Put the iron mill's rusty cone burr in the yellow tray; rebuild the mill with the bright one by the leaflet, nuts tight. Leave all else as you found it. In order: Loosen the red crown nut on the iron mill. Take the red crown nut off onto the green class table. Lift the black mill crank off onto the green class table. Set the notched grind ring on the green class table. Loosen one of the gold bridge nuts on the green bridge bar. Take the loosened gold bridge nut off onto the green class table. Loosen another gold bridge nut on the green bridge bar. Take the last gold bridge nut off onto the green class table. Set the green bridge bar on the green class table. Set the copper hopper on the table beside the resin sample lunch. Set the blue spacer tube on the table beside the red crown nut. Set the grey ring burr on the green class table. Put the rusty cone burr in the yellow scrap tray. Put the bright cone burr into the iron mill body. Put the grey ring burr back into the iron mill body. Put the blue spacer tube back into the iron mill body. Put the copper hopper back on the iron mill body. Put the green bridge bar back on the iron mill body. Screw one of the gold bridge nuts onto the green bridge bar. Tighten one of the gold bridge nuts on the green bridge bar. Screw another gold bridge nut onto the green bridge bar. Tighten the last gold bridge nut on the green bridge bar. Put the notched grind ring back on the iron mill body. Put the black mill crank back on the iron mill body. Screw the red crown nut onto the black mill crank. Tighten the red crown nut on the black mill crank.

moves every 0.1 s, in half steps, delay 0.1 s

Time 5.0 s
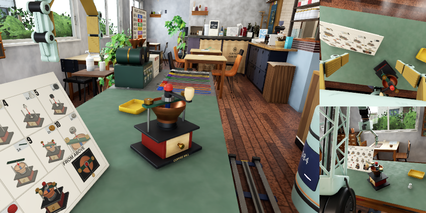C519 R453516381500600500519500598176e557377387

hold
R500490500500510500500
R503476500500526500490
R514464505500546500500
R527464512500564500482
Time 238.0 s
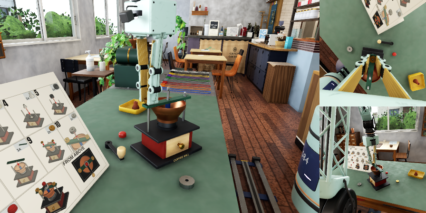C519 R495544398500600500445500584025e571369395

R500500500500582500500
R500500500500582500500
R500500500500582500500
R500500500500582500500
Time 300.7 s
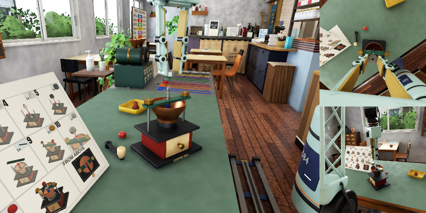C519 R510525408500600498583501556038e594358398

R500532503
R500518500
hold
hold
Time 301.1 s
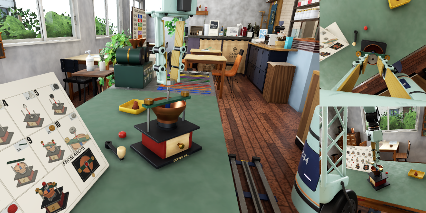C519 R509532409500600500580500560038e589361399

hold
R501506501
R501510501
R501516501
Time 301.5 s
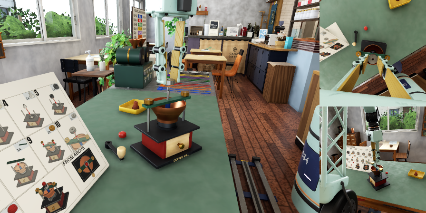C519 R509532409500600500580500560038e588361399

R501516501
R500520500
R500524500
R500534500
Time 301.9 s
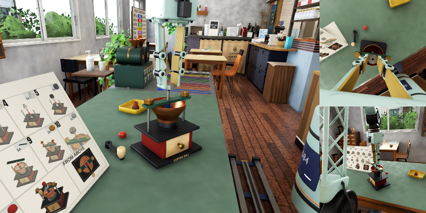C519 R509536409500600500580500560038e586362400

R500538500
R501532499
R500522500
hold
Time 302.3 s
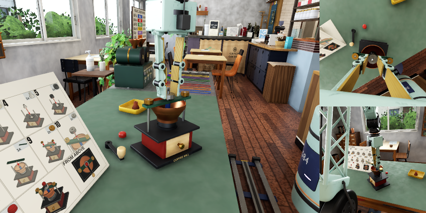C519 R509543409500600500580500560038e580364400

hold
R500500500
hold
R500500500500500500520
hold
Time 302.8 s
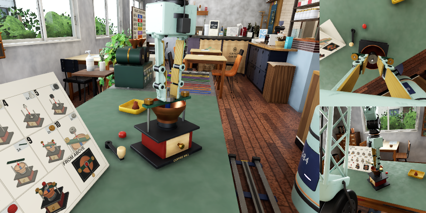C519 R509544409500600500580500560038e579365401

hold
hold
hold
hold
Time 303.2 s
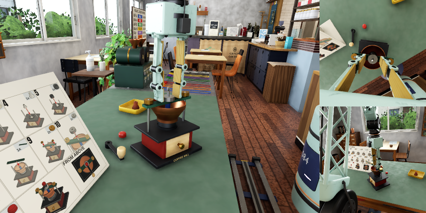C519 R509544409500600500580500560058e579365401

R500498500
R500484500
R499466499
R492444500
R480436500503500500497
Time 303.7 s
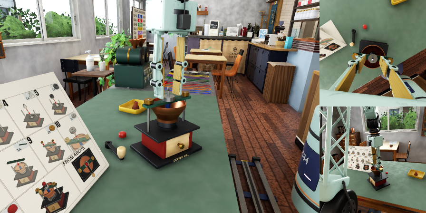C519 R509541409500600500580501560058e582363400

R458458501
R432490502503500500494
R410524505504498501500
R402538504504498504496
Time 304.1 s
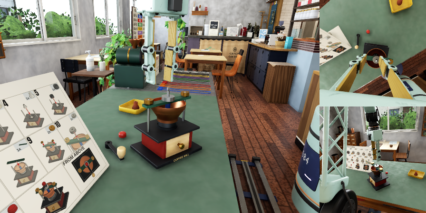C519 R500532409499600501580500560052e583363399

R397546504504500507500
R397550504504500507500
R402556504504500507500
R410566505504500507496
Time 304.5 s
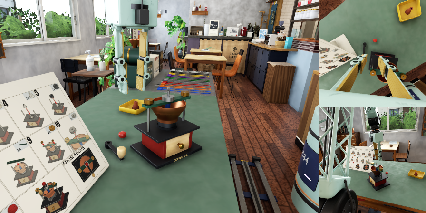C519 R479540410498600504579499561048e564373399

R427582505504498507500
R443592501503498508500
R465596499503500508500
R483588500
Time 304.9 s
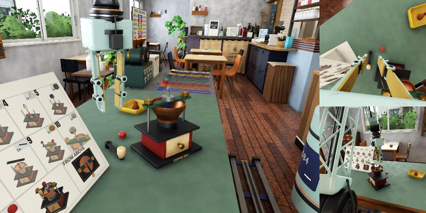C519 R463557411497600506579498561044e545386400

R496566499
R499544499
R501520499
R500506500
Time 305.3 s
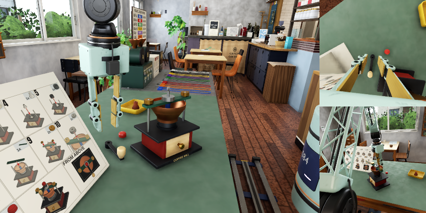C519 R460572411495600507579499561044e537394400

hold
hold
R501516499
R503534497
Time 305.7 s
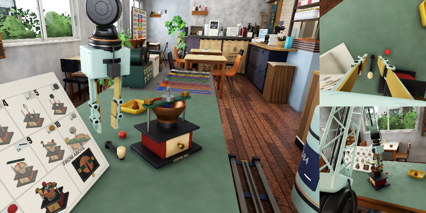C519 R460572411494600507579500561044e536394400

R501556499
R501564499
R501556499
R501538499
